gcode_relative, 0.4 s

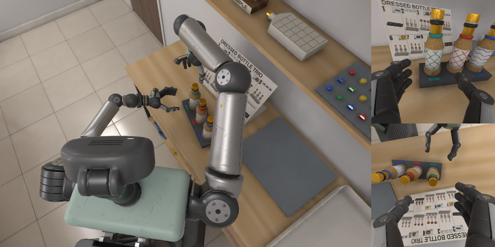R 650 -105 338, 1 -1 -100, 79 61 0, 90, tips 0 -55 145, 23 53 147, 0 53 147, -23 53 147. L 616 1 124, 30 -92 -26, -95 -31 1, 89, tips 0 54 145, 23 -53 146, 0 -52 147, -23 -53 146. Base. Camera -3 -172 1155, 42 8 -90, 14 -99 -3

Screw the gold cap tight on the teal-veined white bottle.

M2
